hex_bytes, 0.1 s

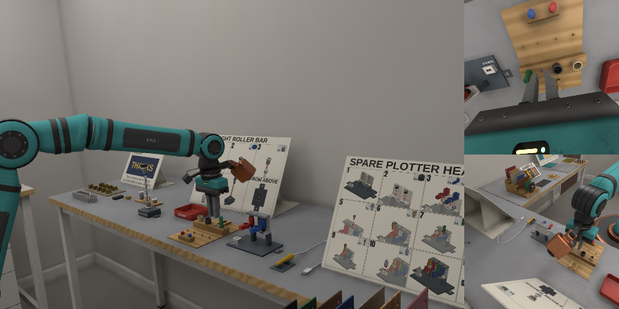R -92 424 1283, 0 100 0, -70 0 71, 14. Camera 491, -1 18 98, 100 8 0

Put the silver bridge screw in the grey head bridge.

800800800800800800DFD
